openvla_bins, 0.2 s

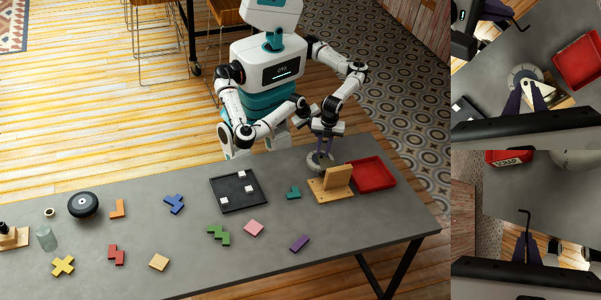R 435 -80 2139, 49 51 71, -82 54 19, 5. L 413 8 1926, 0 71 70, 98 15 -15, 24. Base. Camera 2342, 0 -71 -70

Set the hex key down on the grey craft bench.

128 135 135 128 128 128 1 128 128 128 128 128 128 49 128 128 128
